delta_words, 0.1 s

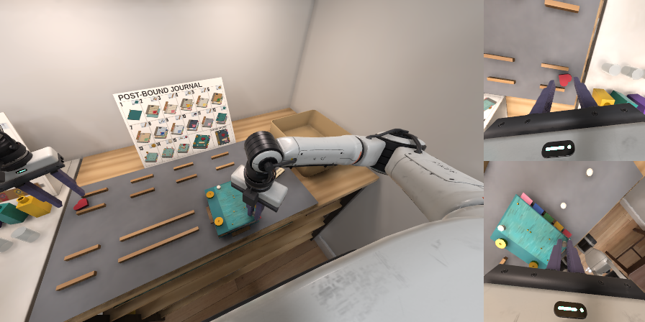R 38 467 221, 0 100 0, 83 0 -56, 13. L -550 453 268, 0 100 0, -75 0 -67, 49. Base. Camera 528, 0 73 69, 100 0 0

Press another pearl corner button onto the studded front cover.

R up 1 near 1 close 6 L right 0 B500500500
